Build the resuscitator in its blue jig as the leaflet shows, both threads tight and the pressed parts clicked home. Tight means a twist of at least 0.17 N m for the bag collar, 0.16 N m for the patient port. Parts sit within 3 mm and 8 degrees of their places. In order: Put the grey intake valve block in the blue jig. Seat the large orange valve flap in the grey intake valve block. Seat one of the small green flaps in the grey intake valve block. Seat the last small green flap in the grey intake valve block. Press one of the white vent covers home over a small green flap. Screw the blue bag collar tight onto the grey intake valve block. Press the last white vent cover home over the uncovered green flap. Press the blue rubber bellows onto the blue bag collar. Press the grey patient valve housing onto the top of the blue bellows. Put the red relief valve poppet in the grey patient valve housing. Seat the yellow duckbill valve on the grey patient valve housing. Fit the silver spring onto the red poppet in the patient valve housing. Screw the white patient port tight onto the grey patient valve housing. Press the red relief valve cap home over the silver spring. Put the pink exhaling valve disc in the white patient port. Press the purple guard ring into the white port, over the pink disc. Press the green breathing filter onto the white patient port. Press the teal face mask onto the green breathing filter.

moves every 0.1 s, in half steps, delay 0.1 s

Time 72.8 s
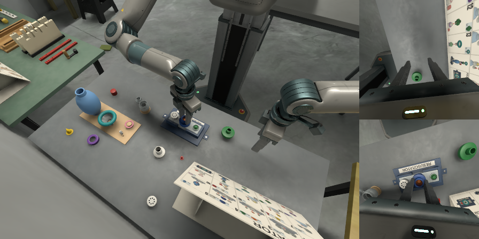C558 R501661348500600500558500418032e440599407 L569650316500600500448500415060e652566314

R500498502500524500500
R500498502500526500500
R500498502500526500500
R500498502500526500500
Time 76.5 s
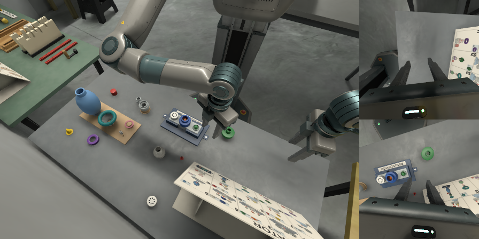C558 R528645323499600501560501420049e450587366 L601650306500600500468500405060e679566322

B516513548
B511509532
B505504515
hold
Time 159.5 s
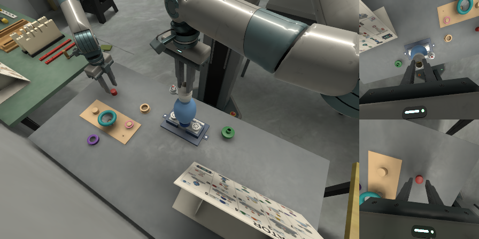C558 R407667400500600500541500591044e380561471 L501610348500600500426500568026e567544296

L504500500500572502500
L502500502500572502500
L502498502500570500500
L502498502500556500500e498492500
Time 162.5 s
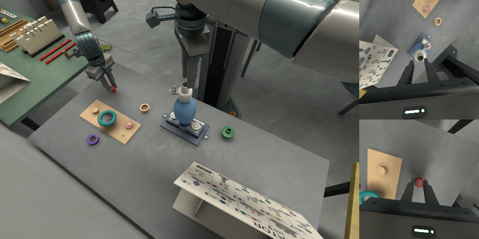C558 R409663398500600500539500592029e380560470 L507600347499600500470500595035e574536295

R577392462500488500500 L607536476500492500509
R585400457502486500500 L607570476500490500500
R589406456502486500500 L601590477500490498513
R594410454502486500500 L591604480500490498500
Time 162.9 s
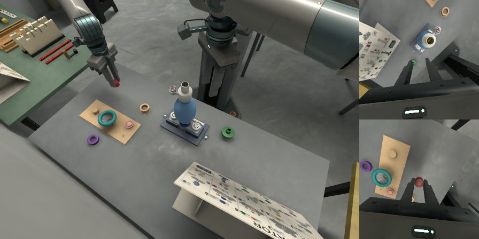C558 R421648392500600500532501595029e379556464 L522607343499600500466500594057e589540294

R598414452500486500500 L582612483500490500511
R600418451500486500500e515474387 L574618486500490500500
R602420449500486500500 L568622487500490500500
R604422447500488500500 L562626487500490500500e577562533
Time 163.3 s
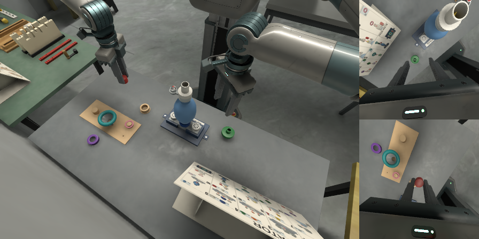C558 R437633383499600500524501597029e380553448 L535626339500600501460499592068e607553297

R604426447502488500500 L558628488498490500500e569558532
R604428447500488498500 L551624490498490500500
R606430447500486498500 L543616493498490500500
R608432448500486498500 L533594496
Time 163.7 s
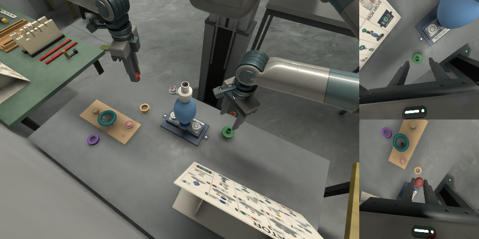C558 R457620372500600500516500599029e388547421 L546651337500600500454500589068e621566303

R609436446500486500500 L523570496
R611440444500486500500e578462378 L512540499
R611444446500486500500 L504518500
R606454449500488500500
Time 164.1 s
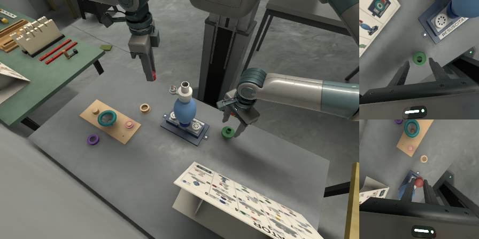C558 R473610364499600500509500600029e396543405 L549660336500600500453500588068e624570306

R596470454498490498500
R574492466498492498500
R551510475
R528528487
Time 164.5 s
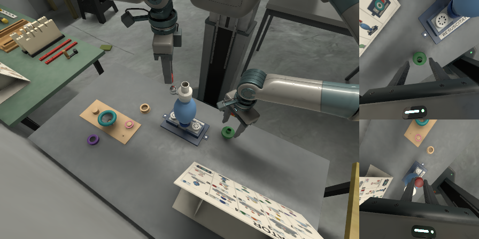C558 R489607355499600500503500600029e411539387 L549660336500600500453500588068e624570306

R513536495
R504528500
R500514502 L500498502
hold
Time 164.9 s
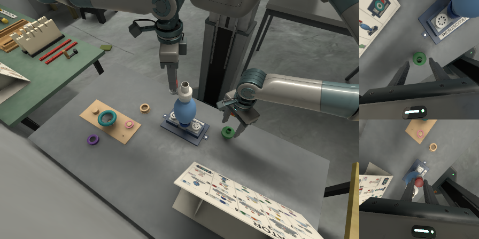C558 R491611354500600500503500600029e412543386 L548660336500600500453500588068e624570306

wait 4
R498500504 L498498504
R495500506
hold
L498498504
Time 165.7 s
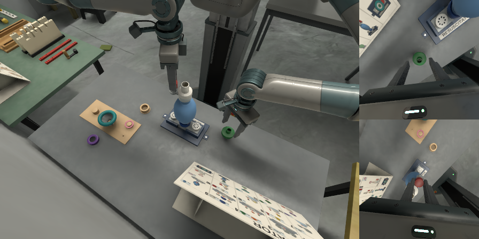C558 R490612354500600500503500600029e412543386 L548660336500600500453500588068e624570306

hold
hold
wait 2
R500502504
R501504506
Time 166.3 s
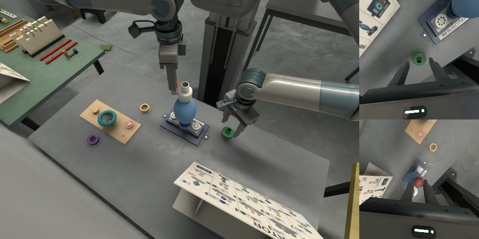C558 R490612355500600500503500600029e412543387 L548660336500600500453500588068e624570306

R501508506
R500510504
R500510504
R500510504
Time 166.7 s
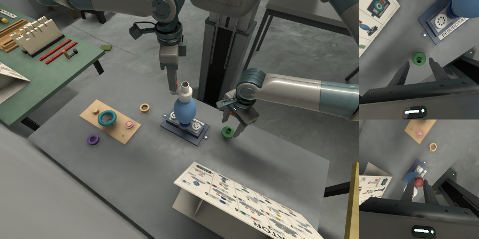C558 R490613355500600500503500600029e412544387 L548660336500600500453500588068e624570306

R500510504
R500510502
R500512502
R500516502
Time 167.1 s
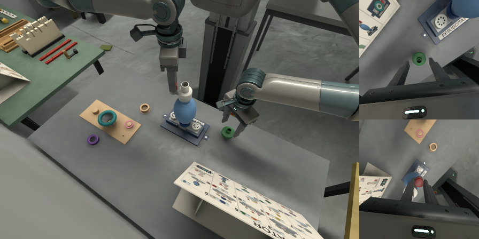C558 R490615355500600500503500600029e412546387 L548660336500600500453500588068e624570306

R498512502500500500500
R500510504
R500514504
R500516502
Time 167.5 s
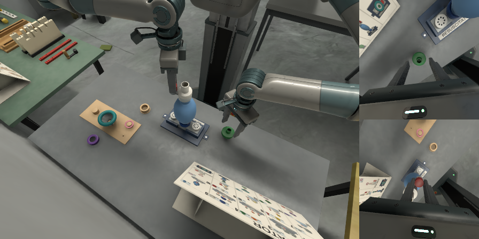C558 R490617355499600500503500600029e412546387 L548660336500600500453500588068e624570306

R500516502
R500498502
hold
hold
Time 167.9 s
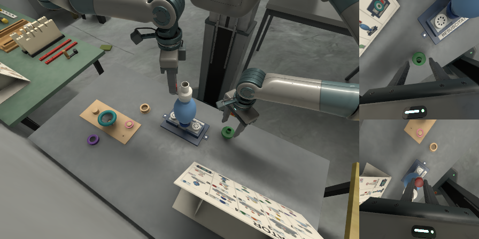C558 R490617355500600500503500600029e412546387 L548660336500600500453500588068e623570306

hold
hold
hold
R502500504500500500514
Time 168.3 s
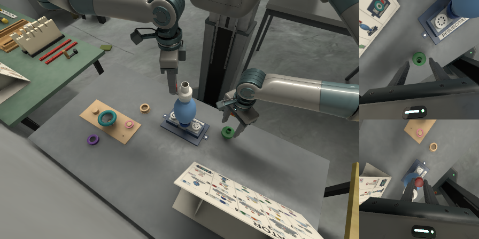C558 R490616355500600500503500600029e412546387 L548660336500600500453500588068e624570306

R502500502500500500510
hold
R500498502
R498490504
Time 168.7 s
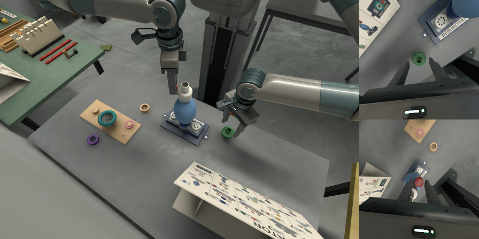C558 R490617355500600500503500600039e412546386 L548660336500600500453500588068e624570306

R498472504
R490456503
R472448499500498500500
R444458496500494500500
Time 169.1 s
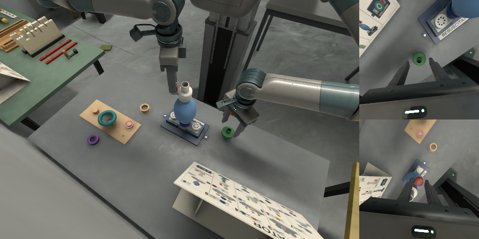C558 R490613355500600500503500600039e412544387 L548660336500600500453500588068e624570306

R416476495500492500500
R394504492500490500500
R386534491500490500500
R388562492500488500507
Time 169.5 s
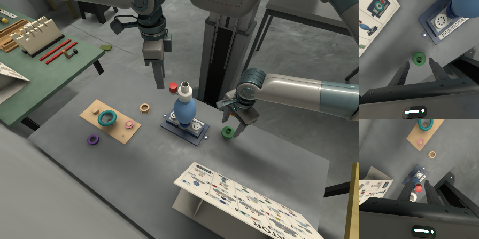C558 R475609353500600500498500600039e401542398 L548660336500600500453500588068e624570306

R396584493500488500500
R404596493500488500510
R412604494500488502500
R418610495500488502505e481550544
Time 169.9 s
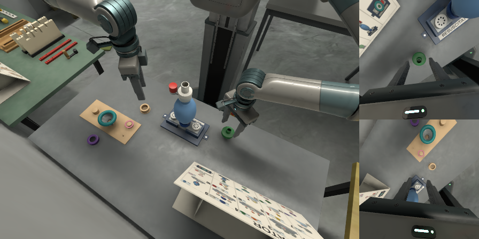C558 R458623352500600501491499600050e394551409 L548660336500600500453500588068e624570306

R426616496498488502500e485552541
R432620496498488500500e492554533
R438622495498488500500
R442620496498488502500
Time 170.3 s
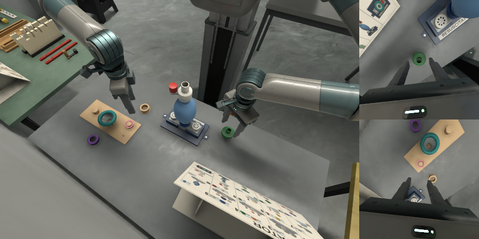C558 R447641351500600501485499599055e393557414 L548660336500600500453500588068e624570306

R448616496498490502500
R460604498498492502500
R472582499498494500500
R484556500
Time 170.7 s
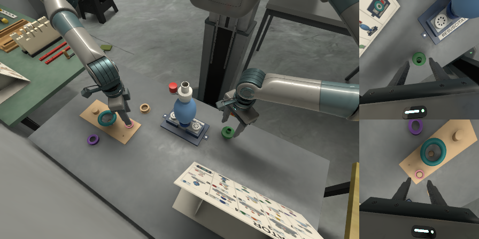C558 R437663350500600501478499598055e394568418 L548660336500600500453500588068e624570306

R492528501
hold
hold
hold
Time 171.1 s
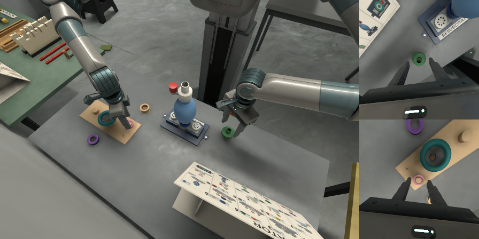C558 R435668350500600500477500597055e394570418 L548660336500600500453500588068e624570306

hold
hold
hold
R502498500
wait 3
R500510502
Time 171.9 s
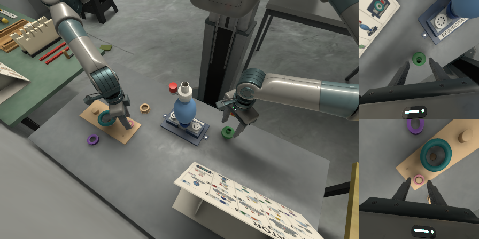C558 R436668350500600500477500597055e394570418 L548660336500600500453500588068e624570306

R500520502
R500526502
R500522500
R500516502
